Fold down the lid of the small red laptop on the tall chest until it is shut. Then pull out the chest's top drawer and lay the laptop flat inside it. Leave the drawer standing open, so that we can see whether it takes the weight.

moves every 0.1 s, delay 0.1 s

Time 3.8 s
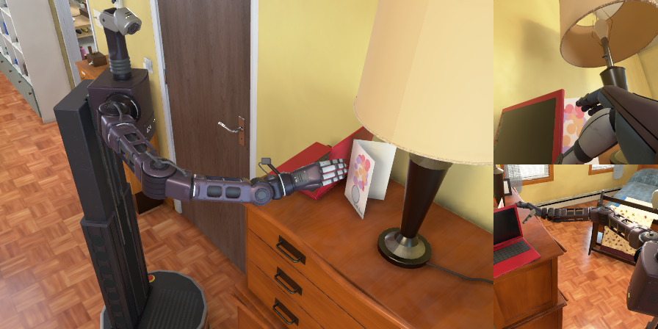C534 R556660485575527560560433456081t513490603i518589604m503590605r489590602l476588586e443657469

R513500520493499493500
R505499514489498490500
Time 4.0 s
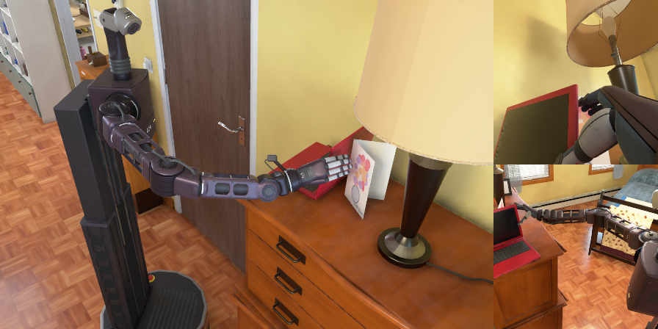C534 R560660490575527560558431458081t513490603i518589604m503590605r489590602l476588586e447658473

R499499508486498487500
R497499505485497486500
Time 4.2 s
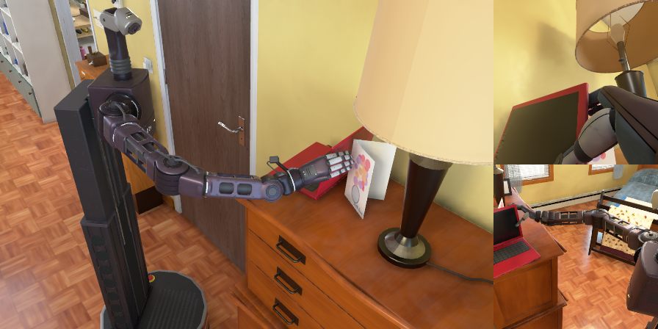C534 R561660492577526558553423464081t513490603i518589604m503590605r489590602l476588586e450659475

R497500506484497486500
R496499508484497487500
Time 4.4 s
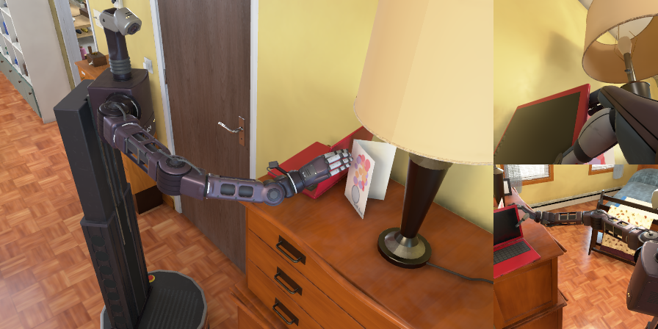C534 R560661492578525557546415473081t515489603i517589604m503590605r489590602l476588586e451660476

R492498511484497486500
R487498512484496486500t491501500
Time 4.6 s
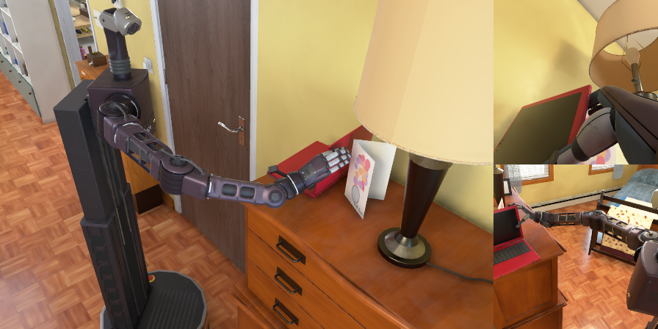C534 R560660493579524557540410483081t523488603i515590604m503590605r489590602l476588586e453660478

R478498509483496486500t485502501
R471499504483497486500t482502500i505499501
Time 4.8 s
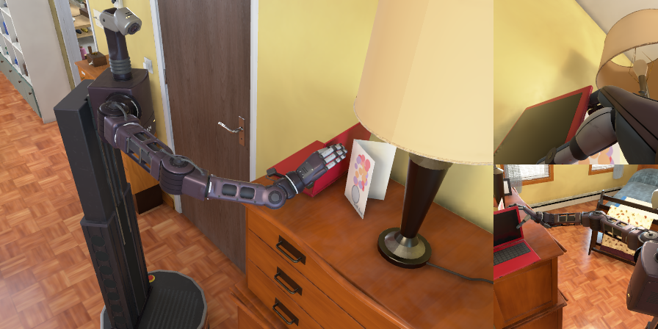C534 R557660495579523557533406492081t527489603i514590604m503590605r489590602l476588586e453660478

R467500498484498487500t479501500i506498501
R465501494484498488500t476502500i507498501e477495480
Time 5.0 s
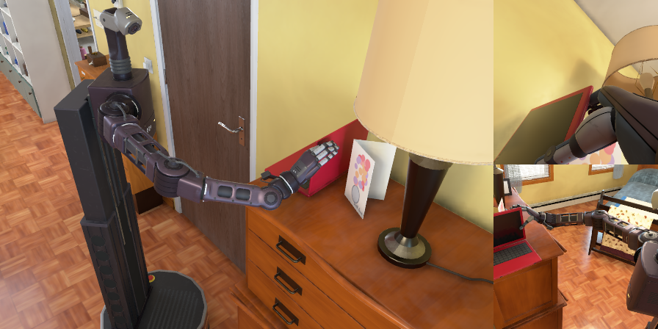C534 R552660496579522557526403501081t528488602i513591603m503590605r489590602l476588586e449660475

R466502490485499489500t474503500i508497502
R466502488485499489500t473501499
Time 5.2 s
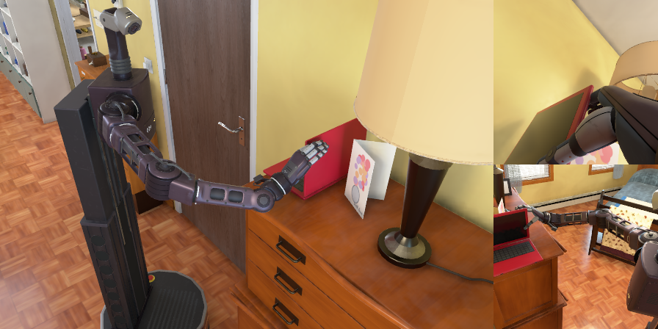C534 R547660496580522556522403507081t526490603i514590603m503590605r489590602l476588586e445660471

R467503488485499490500t472500498i509497502
R468504489485499490500t471500497i507496502
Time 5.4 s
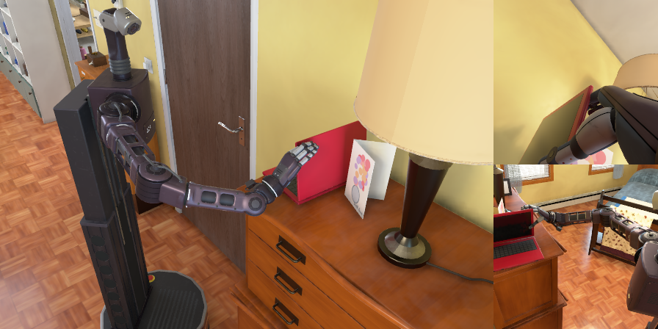C534 R539660493581521555516402515081t524491604i514590603m503590605r489590602l476588586e439659467

R468505489485499490500t474500497i508496502
R468505489485499490500t475502497
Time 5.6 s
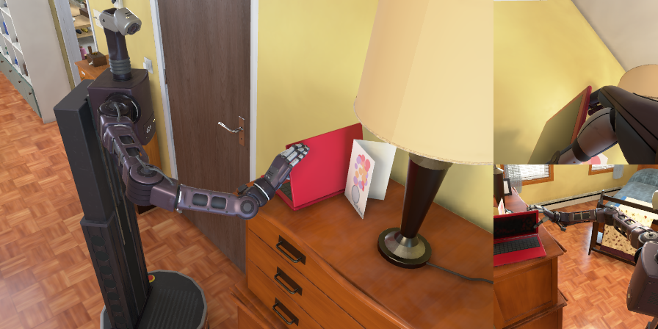C534 R534661491582522554512403521081t518488603i515590604m503590605r489590602l476588586e434658464

R467504488484499490500i508496502
R467504489485499490500i509496501
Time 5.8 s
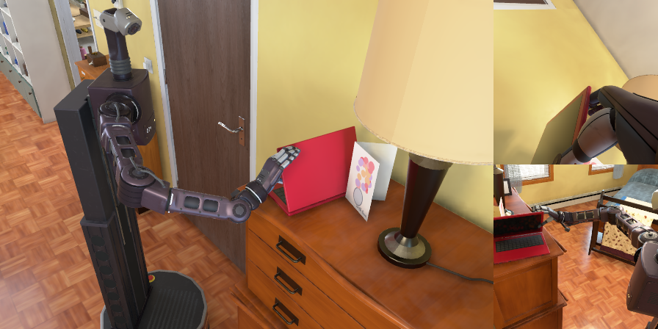C534 R528662488582522552507404529081t514488603i515589604m503590605r489590602l476588586e429658462

R467505489485500490500
R468506489486500491500i509497501
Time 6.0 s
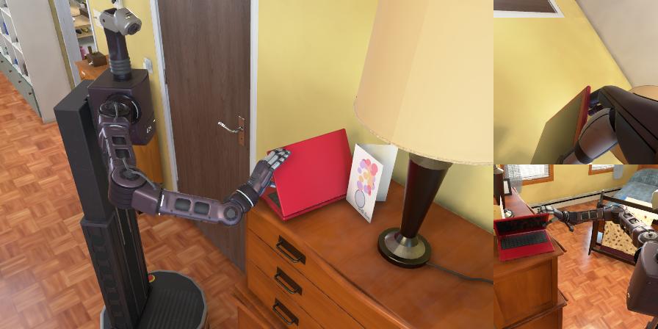C534 R522663486583522551503407535081t511489603i517588604m503590605r489590602l476588586e424657460

R468506489486500491500t484502498
R469505488487501490500t486502498
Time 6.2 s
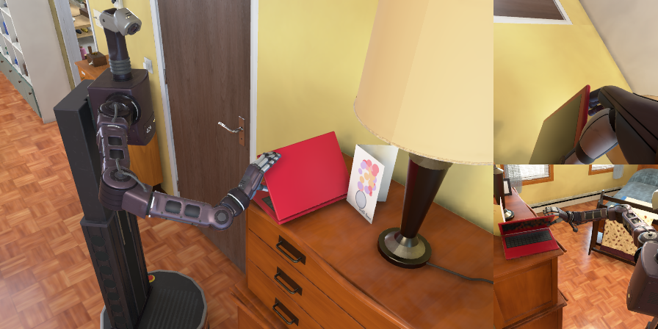C534 R516665484585522548499409542081t508489603i519587605m503590605r489590602l476588586e419657458

R469505487487501490500t489502498i505499500
R469505487488501490500t491503499i505500500
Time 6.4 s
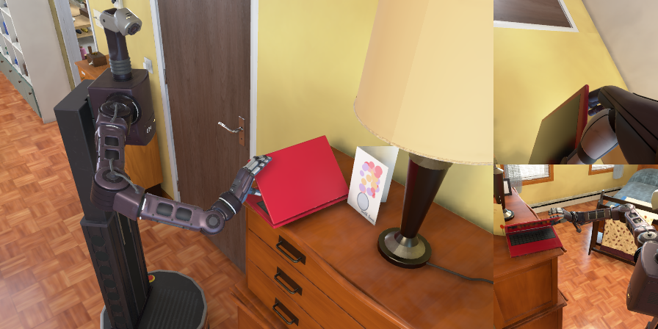C534 R511666481586520546495413548081t506488602i521587605m503590605r489590602l476588586e414656457

R470506489488501491500t493503499i504501499
R474508492488501492500t493503499i504501499
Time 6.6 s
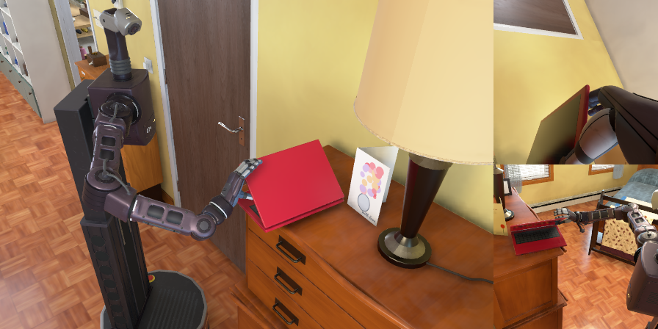C534 R505667478588518544491416554081t508489603i520588605m503590605r489590602l476588586e410656456

R482507495490501493500t491503499i503499500
R489505498492500494500t489502499i503499500
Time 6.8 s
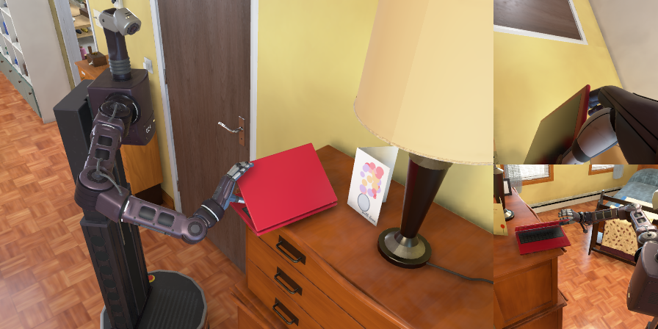C534 R500669477589517542488420559081t512490603i520588604m503590605r489590602l476588586e406655455

Rt487502499i503497501
Ri503496502
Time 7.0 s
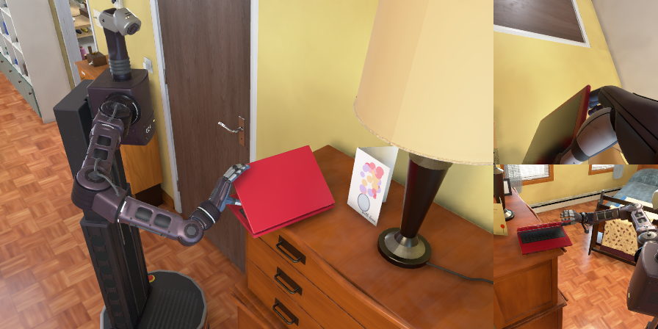C534 R499670476590517541487422561081t514490603i518587604m503590605r489590602l476588586e404655455

Rt486502499i503494502
hold
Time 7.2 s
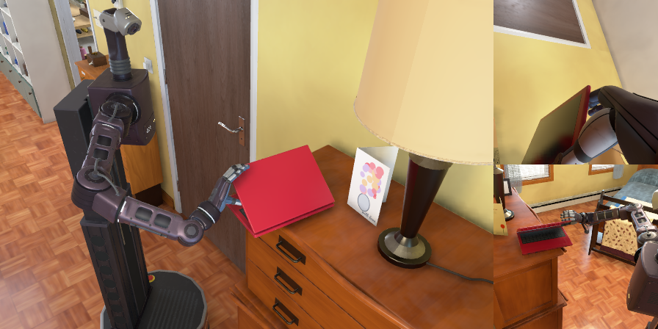C534 R499670477590517541487422561081t514489603i518588605m503590605r489590602l476588586e404655455

hold
R499500500498500498500t485505499
R499500500500500500500t485505499i504496501
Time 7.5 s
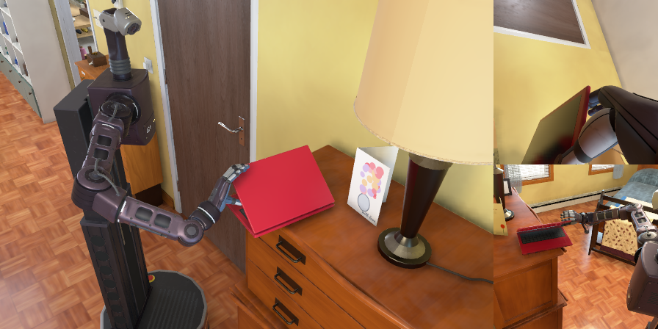C534 R499670477590516541486422561081t514488603i517584605m503590605r489590602l476588586e404655455

R498499499504500502500i504496501
R497499499508500504500t486505499i504496501
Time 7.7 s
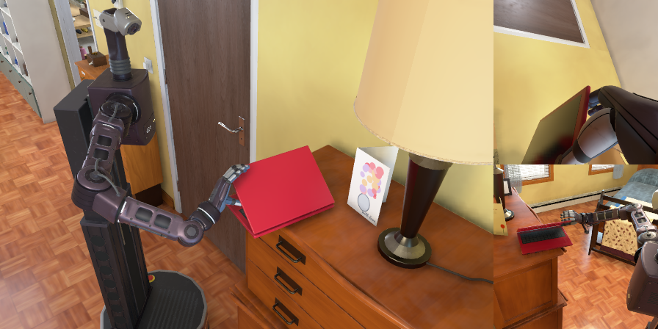C534 R499670476590516541487421559081t512489603i517583606m503590605r489590602l476588586e404655455

R491498496510500506500i503496501
R483497492512501509500i501496501
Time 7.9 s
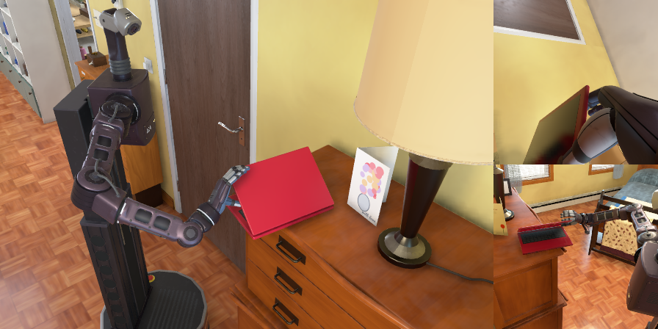C534 R498670476589517542490417554081t508489602i520582606m503590605r489590602l476588586e404655455

R477496490511503511500t494505500
R475495491510506514500t498503501i499502500
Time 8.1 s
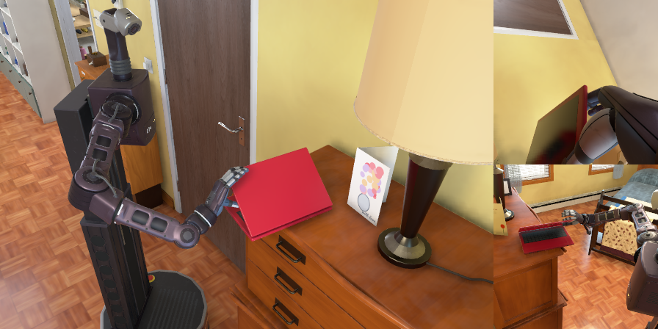C534 R496670474588518543495412547081t502491602i521579607m503590605r489590602l476588586e401654455

R481494497507508515500t505500501i497509498
R489492504505510516500t511497501i497510498
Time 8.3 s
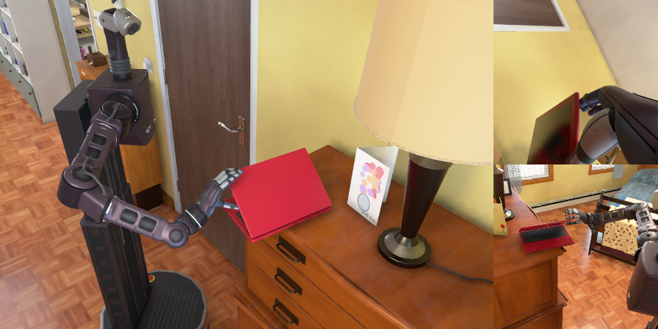C534 R491669472588523542505409540078t499493602i521579607m503590605r489590602l476588586e395652455

R495491510504511517500t512496501
R497491512503511517500i499503499
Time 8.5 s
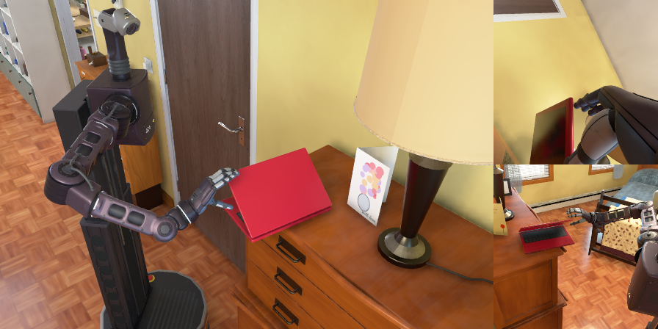C534 R488668472588531537517408536081t504493603i518586605m503590605r489590602l476588586e388649456

R497491512503511517500e475494505
R497491511503511517500
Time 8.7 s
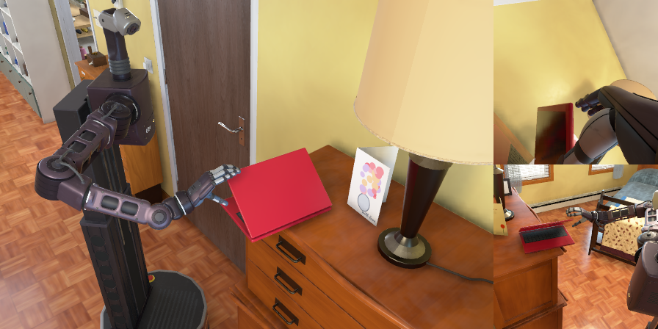C534 R488667474586540531531410532081t511490603i518587605m503590605r489590602l476588586e383646457

R497490511503511517500
R497492511503511517500
